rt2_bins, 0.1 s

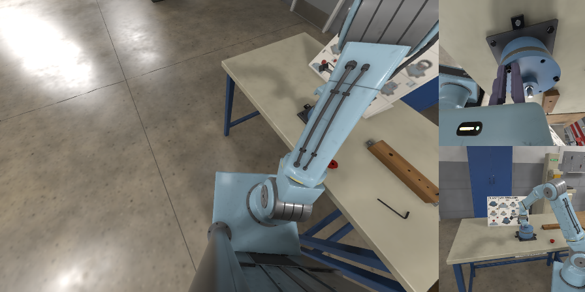R 466 -216 961, 1 0 -100, 51 -86 0, 9. Camera 1 188 1429, 43 3 -90, 6 -100 0

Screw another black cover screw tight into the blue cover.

0 127 127 128 129 130 83 255
